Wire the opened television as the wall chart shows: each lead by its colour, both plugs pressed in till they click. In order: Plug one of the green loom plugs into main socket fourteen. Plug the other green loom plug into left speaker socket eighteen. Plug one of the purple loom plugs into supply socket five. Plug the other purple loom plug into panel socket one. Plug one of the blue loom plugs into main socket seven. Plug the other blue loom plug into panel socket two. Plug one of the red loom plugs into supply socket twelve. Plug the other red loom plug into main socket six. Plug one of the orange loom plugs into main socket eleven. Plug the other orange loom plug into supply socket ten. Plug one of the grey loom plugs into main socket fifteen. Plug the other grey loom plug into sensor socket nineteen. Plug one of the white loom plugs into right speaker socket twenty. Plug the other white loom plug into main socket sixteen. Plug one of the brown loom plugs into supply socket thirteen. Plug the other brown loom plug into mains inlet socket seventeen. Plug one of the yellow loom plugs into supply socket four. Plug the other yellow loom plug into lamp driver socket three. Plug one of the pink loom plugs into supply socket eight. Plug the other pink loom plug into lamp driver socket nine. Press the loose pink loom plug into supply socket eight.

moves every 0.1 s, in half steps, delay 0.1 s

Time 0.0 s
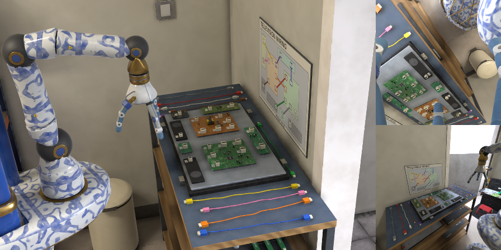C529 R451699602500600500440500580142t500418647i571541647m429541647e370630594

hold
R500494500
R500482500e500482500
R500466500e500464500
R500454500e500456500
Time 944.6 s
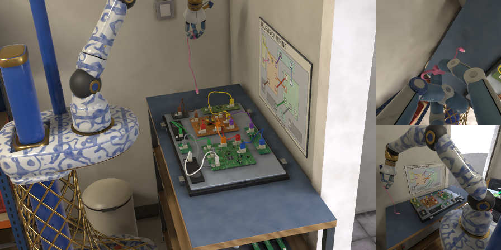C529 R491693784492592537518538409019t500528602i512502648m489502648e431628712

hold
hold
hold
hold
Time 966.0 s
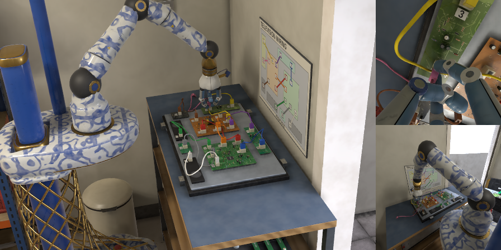C529 R504753735497599511506511401018t500528603i509496646m487503649e442640718

R497502500
R500502500
R500502500498496496500
R500502500497496492500e486496509
hold
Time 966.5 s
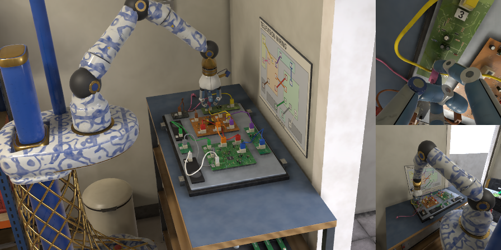C529 R504753735499599510508510401018t500528603i509496646m487503649e441640719

hold
R501502499502498504500
R501502499502498510500t500500498
R503504500500500511500
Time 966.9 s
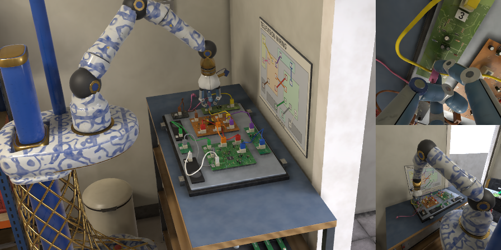C529 R504753735500600510509510401018t500528603i509497646m487503649e441640719

R503504500499500513500t500500499
R503504500500500511500
R501504499502500510500t500500501
R500504500t500500501
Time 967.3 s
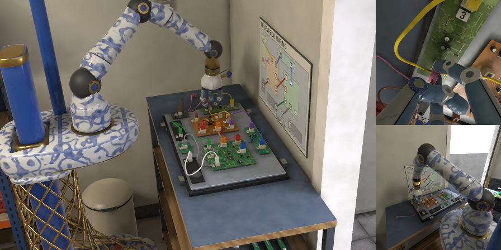C529 R504753735490599510507511401018t500528601i508496646m487503650e445644718

R500504500
hold
hold
R499504499500500497500
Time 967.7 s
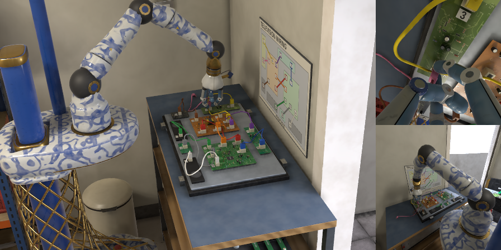C529 R505753735489599511507512401018t500528602i508496646m487503650e446644718

R499502499501500496500
hold
hold
Ri504502502m501500500
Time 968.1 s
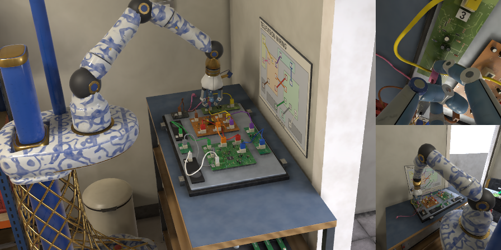C529 R504753735491599511507512401018t500528602i508496646m487503650e445643718

Ri507504503m501500500
Ri510506504m501500500
Ri509506503m501500500
Ri501501500
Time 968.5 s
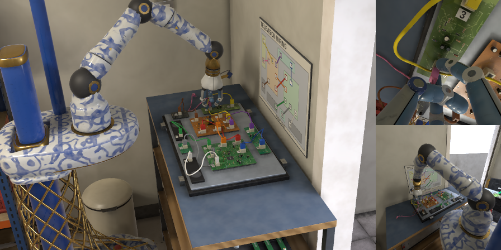C529 R504753735491599511507512401023t500528602i515500649m486503650e445643718

Rt500500499i496498499
Rt500500498i494496498
hold
hold
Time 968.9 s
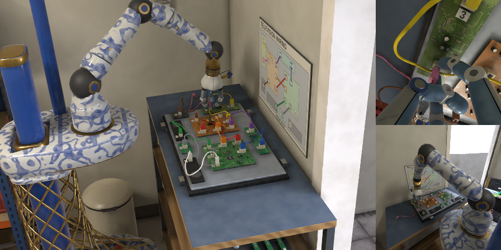C529 R504753735491599511508512401022t500528601i514500648m486503650e445643718

Rt500500501i504511500m490506501
Rm492505499
Rt500500502i505510500m492505500
Ri507507499m496505498
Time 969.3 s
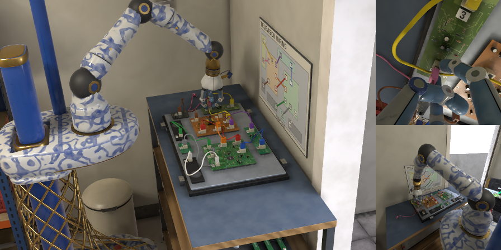C529 R504753735491599511508512401027t500528601i514505648m480506650e445643718

Ri506504499m499504498
Rm501503497
Rm501502498
hold
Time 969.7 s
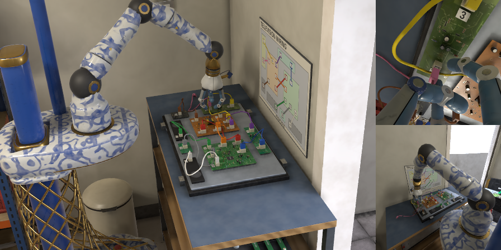C529 R504753735491599511508512401035t500528602i521512647m478511647e445643718

hold
R499498501497498497500
R497496503494494495500
R494494503490488491500
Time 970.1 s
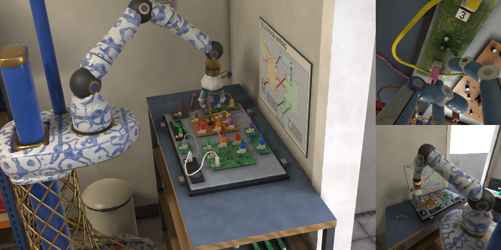C529 R504753735491599510508511401036t500528602i521512647m479512647e445643718

R496494502487486488500
R494494503490488491500
R496496502493492493500
R500498500496496496500
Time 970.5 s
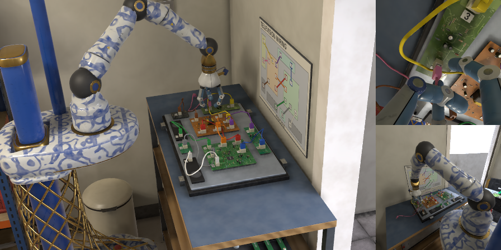C529 R503752735498600503518503402036t500528602i521512647m479512647e440642722

hold
hold
hold
Rt500490520
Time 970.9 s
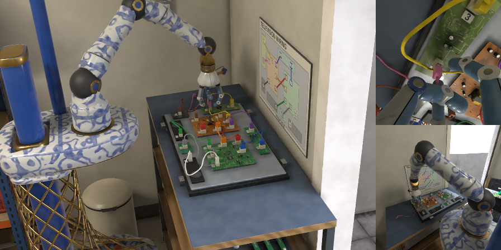C529 R503752735500600501519501402036t500528602i521512647m479512647e439641722

Rt500486525
Rt500487523
Rt500491513
Rt500495507
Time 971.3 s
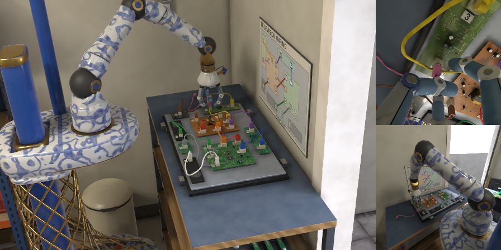C529 R503751735500600501519501402028t500516626i521512647m479512647e439641722

hold
hold
Rt500500499
Rt500501496
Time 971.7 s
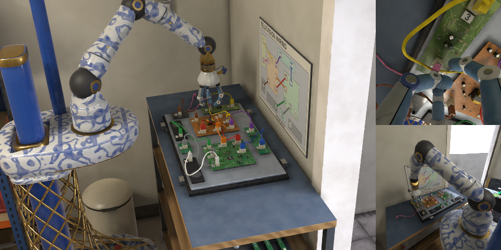C529 R503751736500600501519501402025t500513630i521512647m479512647e439641722

Rt500501497
Rt500501497
Rt500501496
hold
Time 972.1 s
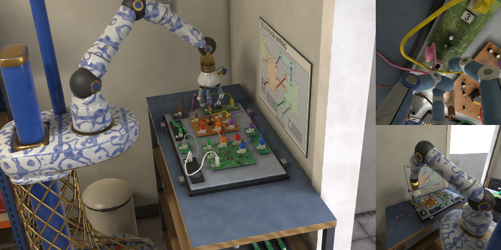C529 R503752735500600501519501402026t500514626i521512647m479512647e439641722

hold
R497502500
R497504500
R499506501
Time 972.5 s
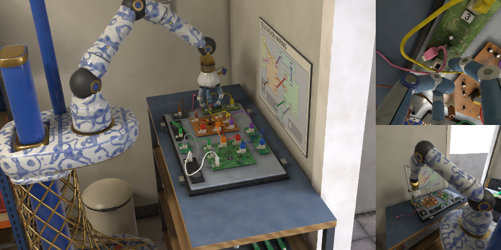C529 R503752735500600501519501402027t500515623i521512647m479512647e439641722

R500506500
R500504500t500500501
hold
Rt500500502
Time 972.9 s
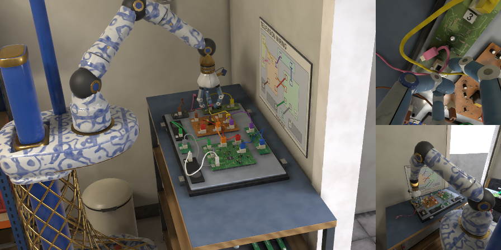C529 R503753736500600501519501402027t500515623i521512647m479512647e439642723

R500500500
Rt500500502
hold
Rt500500498
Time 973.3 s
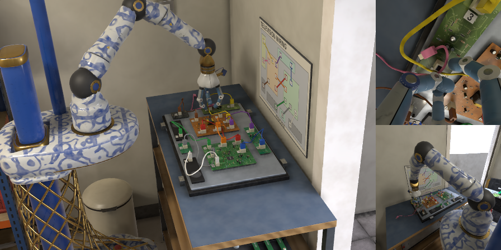C529 R503753736500600501519501402027t500515626i521512647m479512647e439642723

R500496500
R500490500t500500497
R500482500
R499474501
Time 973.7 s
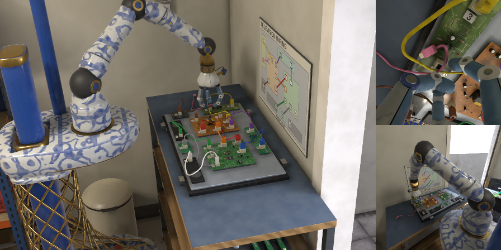C529 R503751736500600501519501402027t500515623i521512647m479512647e438641722

R499466504
R499460507
R498462509
R498466509t500500501
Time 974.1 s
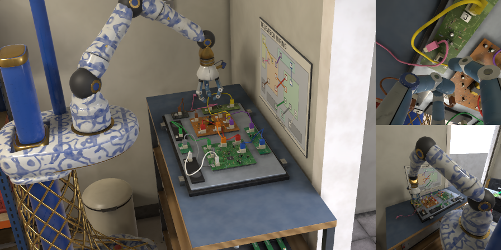C529 R503743737500600501519501402027t500515623i521512647m479512647e435637721

R499476504
R499486504t500500501
Rt500500501
Rt500500502
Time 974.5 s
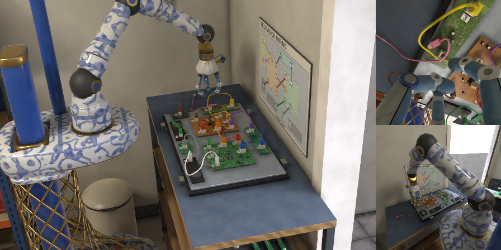C529 R503740738500600501519501402027t500515624i521512647m479512647e434636721

hold
hold
R500498500500492500500t500500498
R500498500499482501500
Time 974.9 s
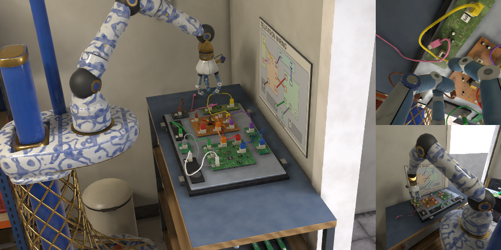C529 R503740738500600501522501402027t500515625i521512647m479512647e434636721

R501500501499468504500
R503502500500456506500t500500499
R503500500502444507500t500500499
R501498501500438508500
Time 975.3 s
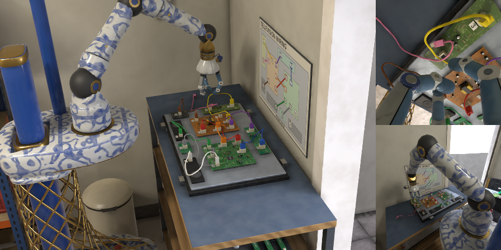C529 R503740738497600500547501412027t500515623i521512647m479512647e436637719

R501500501500436508500e518510495
R503500503503434508500
R503500503503436508500t500500501
R501500501505436510500
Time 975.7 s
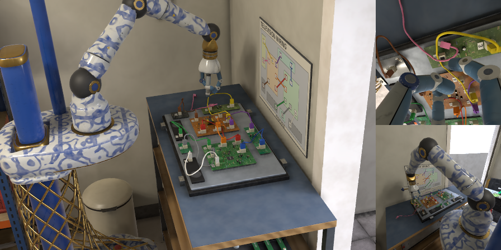C529 R503740739491600498583506445027t500515623i521512647m479512647e440638717

R501500501505434510500t500500502
R501500501506434511500
R503500503507436510500t500500502
R503502503507438510500t500499502
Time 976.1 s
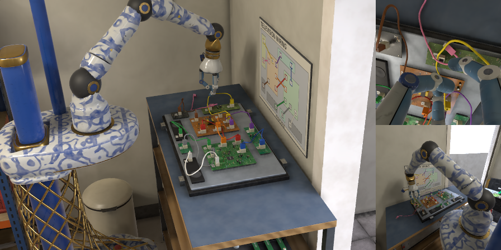C529 R503740740485599496599514493027t500515625i521512647m479512647e445640714

R501502501509436511500
R503500503510436512500t500500498
R503498503510436512500t500501497
R501500501510436512500
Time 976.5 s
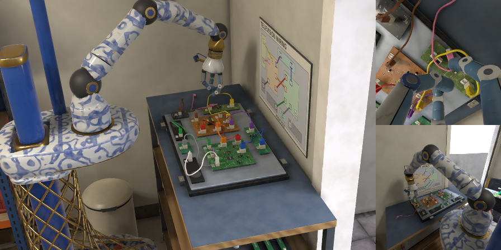C529 R504740740479598494586521547027t500515624i521512647m479512647e451644711

R501500501513438512500t500500498
R503500503513438512500t500500499
R503502503513436512500
R501502501516436512500
